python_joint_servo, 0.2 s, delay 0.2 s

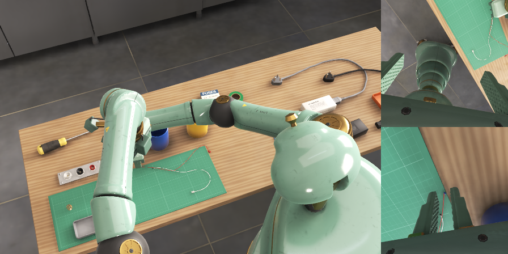R joints 75 14 -79 46 102 -96 23, 602 -169 34, 0 1 -100, 60 -80 -1, 18. L joints 123 8 -94 74 158 -121 108, 467 4 389, 0 0 -100, 0 -100 0, 110. Torso joints 375. Camera 114 426 1267, 25 -53 -81, -91 -41 -1
right.servo_j([1.311, 0.252, -1.386, 0.796, 1.775, -1.672, 0.400])
right.gripper.move(0.018)
left.servo_j([2.149, 0.134, -1.640, 1.289, 2.754, -2.103, 1.888])
left.gripper.move(0.110)
torso.move(0.375)

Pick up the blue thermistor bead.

right.servo_j([1.306, 0.253, -1.387, 0.796, 1.765, -1.660, 0.396])
